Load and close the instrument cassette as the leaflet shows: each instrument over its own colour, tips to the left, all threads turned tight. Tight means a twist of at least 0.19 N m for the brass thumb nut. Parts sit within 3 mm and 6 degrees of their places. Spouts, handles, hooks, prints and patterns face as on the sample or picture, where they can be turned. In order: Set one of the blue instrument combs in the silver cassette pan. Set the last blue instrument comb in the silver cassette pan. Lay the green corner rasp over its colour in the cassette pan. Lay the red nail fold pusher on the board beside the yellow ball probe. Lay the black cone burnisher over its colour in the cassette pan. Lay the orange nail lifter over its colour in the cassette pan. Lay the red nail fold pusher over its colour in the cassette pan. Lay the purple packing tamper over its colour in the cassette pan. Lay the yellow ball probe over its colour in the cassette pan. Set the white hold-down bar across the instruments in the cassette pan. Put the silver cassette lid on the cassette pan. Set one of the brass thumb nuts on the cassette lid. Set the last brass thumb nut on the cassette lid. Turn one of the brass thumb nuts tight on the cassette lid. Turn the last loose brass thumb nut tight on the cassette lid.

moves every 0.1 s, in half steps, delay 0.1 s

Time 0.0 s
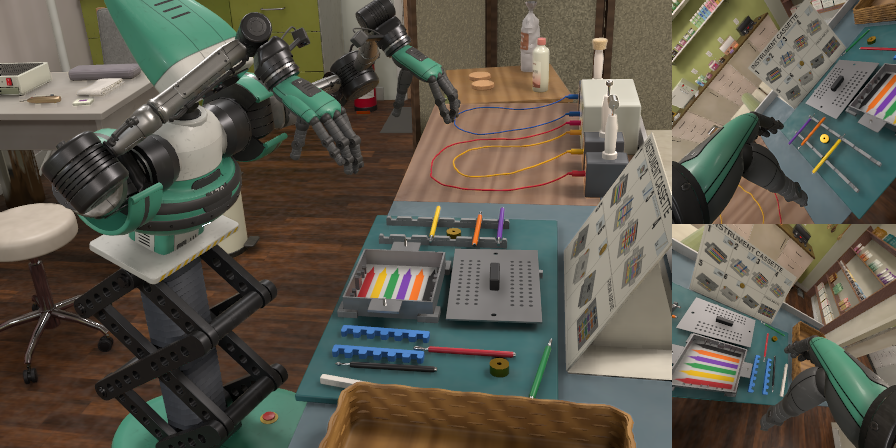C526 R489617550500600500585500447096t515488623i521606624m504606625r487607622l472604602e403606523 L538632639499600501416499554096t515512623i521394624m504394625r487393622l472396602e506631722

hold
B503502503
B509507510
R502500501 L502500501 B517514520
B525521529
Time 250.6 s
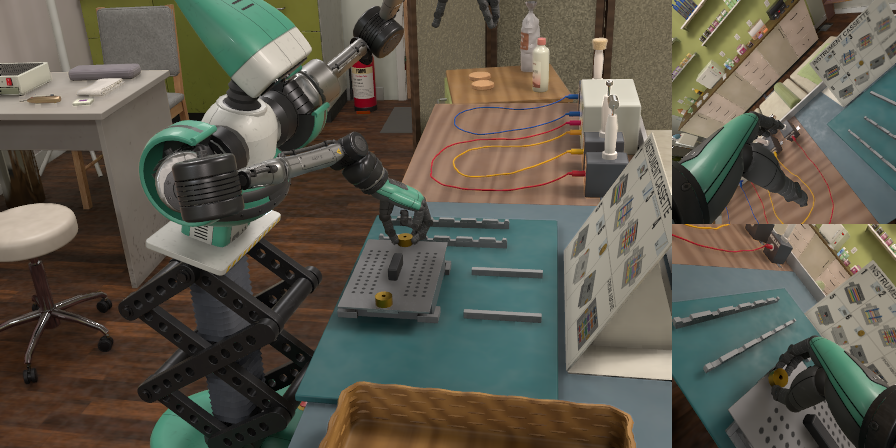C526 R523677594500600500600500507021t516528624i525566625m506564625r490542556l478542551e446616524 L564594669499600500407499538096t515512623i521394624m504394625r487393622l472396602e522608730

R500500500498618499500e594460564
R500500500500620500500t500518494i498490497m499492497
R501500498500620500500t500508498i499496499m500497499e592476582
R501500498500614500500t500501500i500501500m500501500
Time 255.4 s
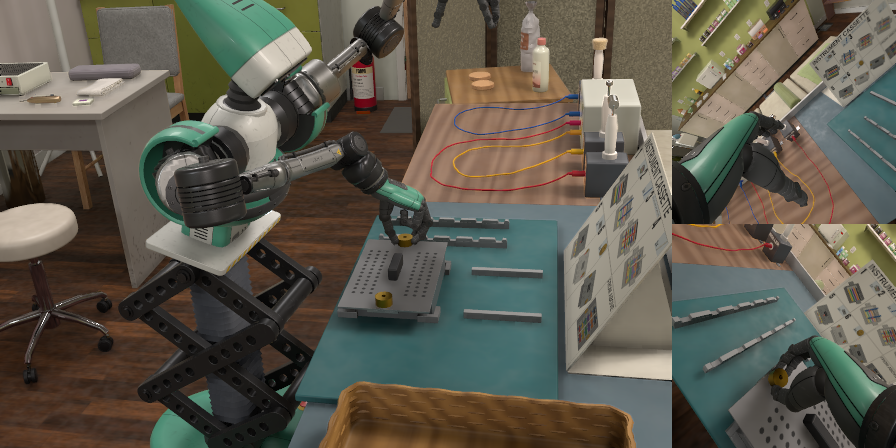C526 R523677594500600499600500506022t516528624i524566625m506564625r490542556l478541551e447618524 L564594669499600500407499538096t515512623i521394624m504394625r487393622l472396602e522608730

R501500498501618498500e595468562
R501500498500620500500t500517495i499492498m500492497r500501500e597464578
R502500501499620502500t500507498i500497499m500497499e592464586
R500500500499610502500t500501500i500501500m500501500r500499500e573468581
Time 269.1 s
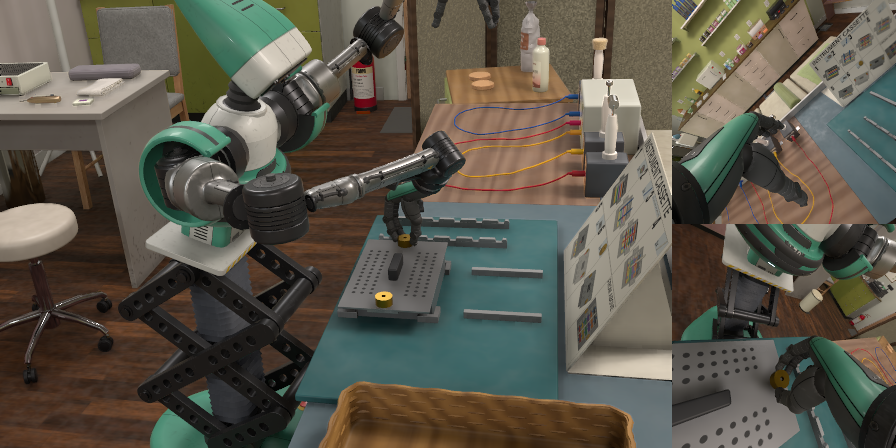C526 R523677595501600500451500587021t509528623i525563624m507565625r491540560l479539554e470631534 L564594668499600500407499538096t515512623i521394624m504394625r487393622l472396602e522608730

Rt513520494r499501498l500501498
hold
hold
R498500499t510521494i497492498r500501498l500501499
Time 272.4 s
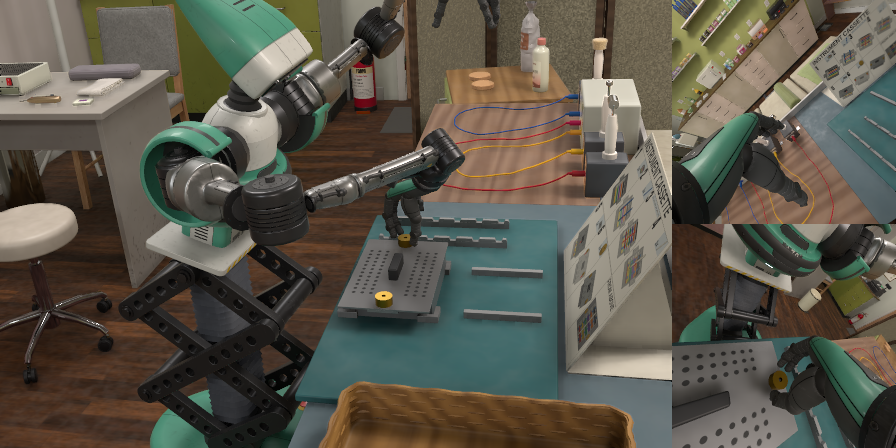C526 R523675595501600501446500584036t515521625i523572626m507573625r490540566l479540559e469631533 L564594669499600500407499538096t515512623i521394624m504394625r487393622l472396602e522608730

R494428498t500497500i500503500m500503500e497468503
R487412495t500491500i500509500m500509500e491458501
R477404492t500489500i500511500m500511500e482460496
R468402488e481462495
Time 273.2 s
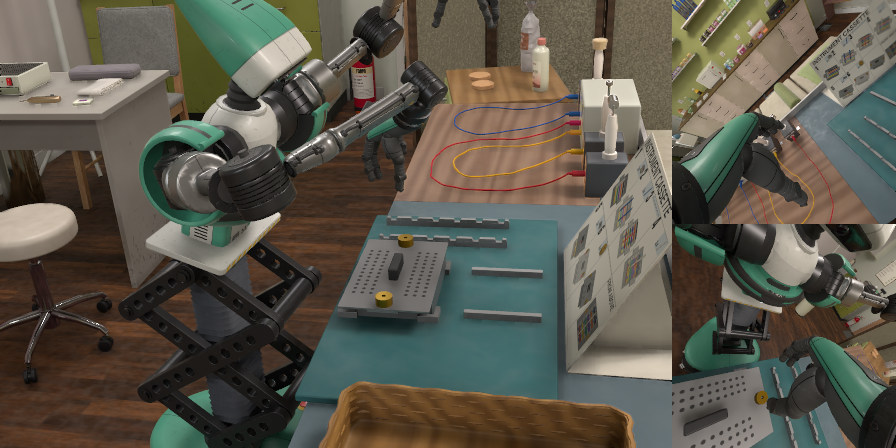C526 R515644592502600501446500584059t515510625i523584626m507584625r490540566l479539560e464619532 L564594669499600500407499538096t515512623i521394624m504394625r487393622l472396602e522608730

R496492499
hold
hold
hold
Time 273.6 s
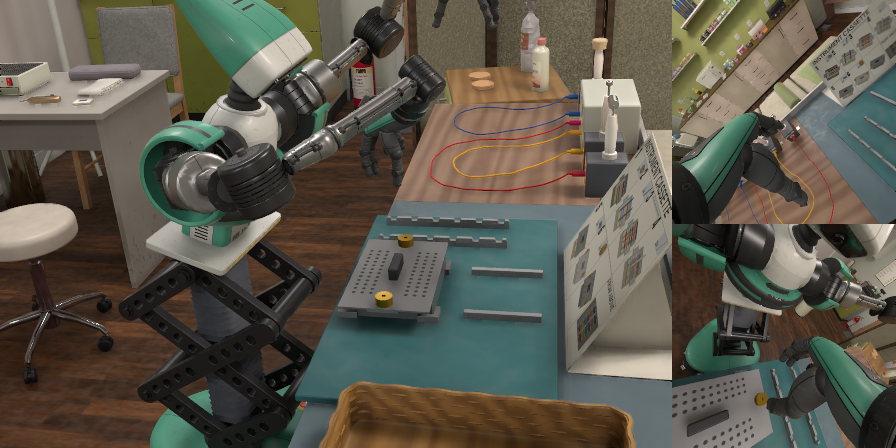C526 R514642592501600501446500584059t515510625i523584626m507584625r490540566l479539560e464618532 L564594669499600500407499538096t515512623i521394624m504394625r487393622l472396602e522608730

hold
hold
hold
hold
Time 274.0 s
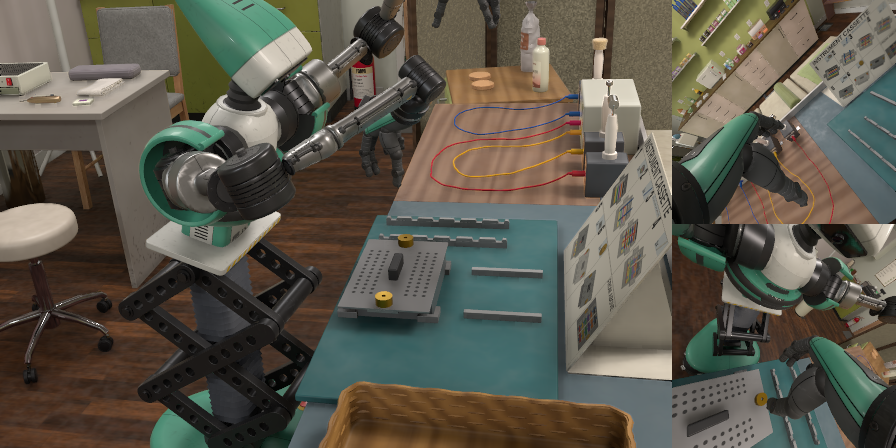C526 R514642592501600501446500584059t515510625i523584626m507584625r490540566l479539560e464618532 L564594669499600500407499538096t515512623i521394624m504394625r487393622l472396602e522608730

hold
hold
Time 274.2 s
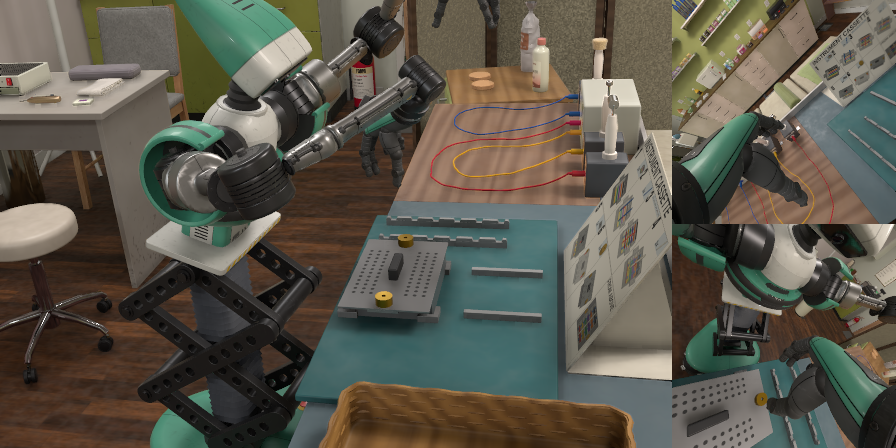C526 R514642592501600501446500584059t515510625i523584626m507584625r490540566l479539560e464618532 L564594669499600500407499538096t515512623i521394624m504394625r487393622l472396602e522608730

hold
R500498500
done
